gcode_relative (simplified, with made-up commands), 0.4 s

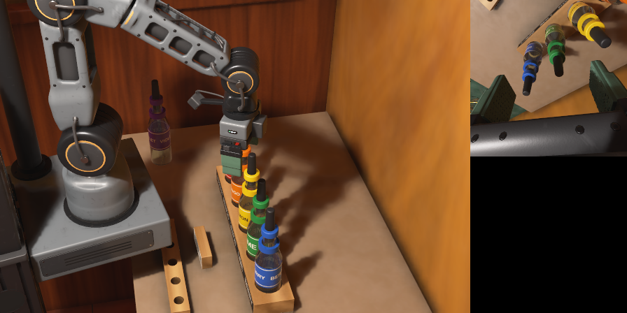R 330 -117 331, 1 0 -100, 65 76 0, 94. Base. Camera -74 -1098 1178, 29 72 -63, 93 -37 0

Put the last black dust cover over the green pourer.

G91 G1 X-3.0 Y1.1 Z-7.8
